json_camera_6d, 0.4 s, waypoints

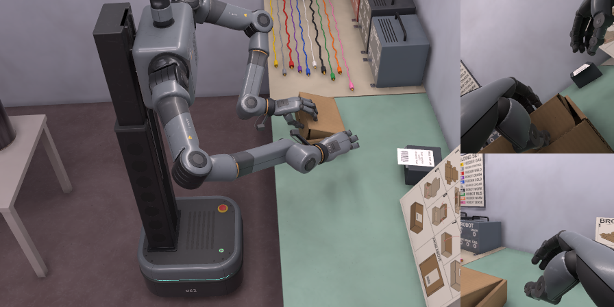R 359 -38 1768, 32 2 95, 87 -41 -28, 32, tips 17 22 124, 26 71 125, 6 71 124, -15 71 121. L 274 -115 1924, 69 49 54, -72 53 44, 39, tips 17 -19 123, 26 -75 125, 6 -75 125, -15 -74 121. Base. Camera 2181, -7 -72 -69
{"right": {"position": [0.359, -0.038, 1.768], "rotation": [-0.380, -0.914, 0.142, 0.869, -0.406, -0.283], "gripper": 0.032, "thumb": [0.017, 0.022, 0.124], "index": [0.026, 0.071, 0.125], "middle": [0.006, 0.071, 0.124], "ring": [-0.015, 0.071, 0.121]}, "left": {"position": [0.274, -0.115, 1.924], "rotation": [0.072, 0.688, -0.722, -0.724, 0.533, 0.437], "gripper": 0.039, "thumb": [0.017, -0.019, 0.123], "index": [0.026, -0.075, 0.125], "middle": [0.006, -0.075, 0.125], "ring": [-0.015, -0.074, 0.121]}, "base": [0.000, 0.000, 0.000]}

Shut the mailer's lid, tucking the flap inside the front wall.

{"right": {"position": [0.359, -0.038, 1.768], "rotation": [-0.380, -0.914, 0.142, 0.869, -0.406, -0.283], "gripper": 0.032, "thumb": [0.017, 0.022, 0.124], "index": [0.026, 0.071, 0.125], "middle": [0.006, 0.071, 0.125], "ring": [-0.015, 0.071, 0.121]}, "left": {"position": [0.266, -0.112, 1.928], "rotation": [0.078, 0.687, -0.722, -0.897, 0.364, 0.249], "gripper": 0.035, "thumb": [0.017, -0.021, 0.124], "index": [0.026, -0.073, 0.125], "middle": [0.006, -0.073, 0.125], "ring": [-0.015, -0.074, 0.121]}, "base": [0.000, 0.000, 0.000]}
